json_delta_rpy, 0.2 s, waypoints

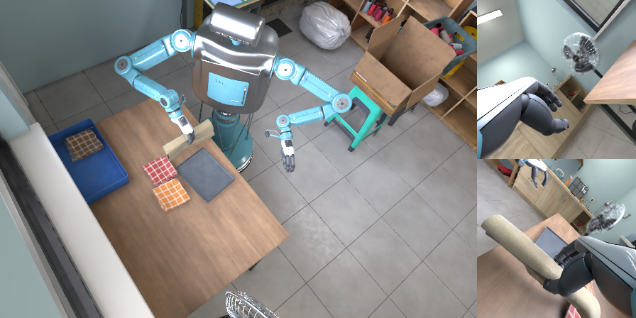R 401 -122 99, 6 8 -99, 61 79 10, 27, tips 15 22 124, 21 64 125, 4 64 126. L 426 379 114, 59 26 -77, -70 -31 -64, 28, tips 15 -25 125, 21 -68 125, 4 -68 125. Base. Camera 1244 135 1505, -50 0 -87, -23 97 13

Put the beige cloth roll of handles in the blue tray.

{"right": {"position": {"x": 2.5, "y": -4.3, "z": 5.0}, "rotation": {"roll": 0.0, "pitch": 0.0, "yaw": -1.0}, "grip": 0.13, "thumb": {"thumb_x": 2.3, "thumb_y": 25.8, "thumb_z": -7.3}, "index": {"index_x": -0.6, "index_y": -16.6, "index_z": -5.9}, "middle": {"middle_x": -0.2, "middle_y": -9.6, "middle_z": -3.3}}, "left": {"thumb": {"thumb_x": 0.2, "thumb_y": 0.6, "thumb_z": 0.0}, "index": {"index_x": 0.0, "index_y": -0.1, "index_z": 0.0}, "middle": {"middle_x": 0.0, "middle_y": -0.1, "middle_z": 0.0}}}
